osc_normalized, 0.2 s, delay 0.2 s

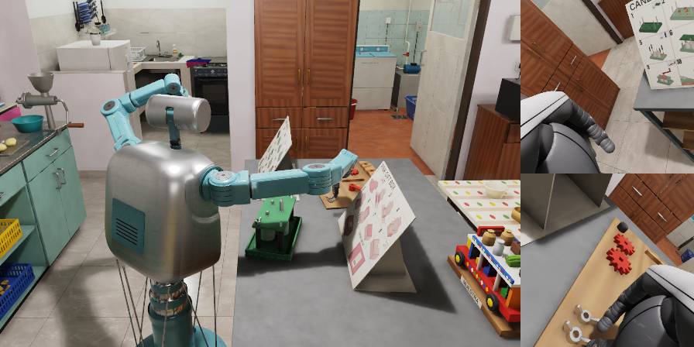R 657 -340 54, 0 0 -100, 78 62 0, 4, tips 15 33 124, 16 61 125, 6 44 74. L 498 327 283, 0 0 -100, -100 1 0, 15, tips 15 -25 124, 15 -68 125, 6 -44 74. Base. Camera -773 -1082 854, 71 57 -41, 63 -78 -1

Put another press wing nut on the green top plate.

[-0.001, 0.000, -0.049, 0.000, 0.000, 0.000, 0.90, 0.000, 0.000, 0.000, 0.000, 0.000, 0.000, 0.000, 0.000, 0.000, 0.000, 0.000, 0.000, 0.000, 0.000, 0.000, 0.68, 0.000, 0.000, 0.000, 0.000, 0.000, 0.000, 0.000, 0.000, 0.000, 0.000, 0.000, 0.000]
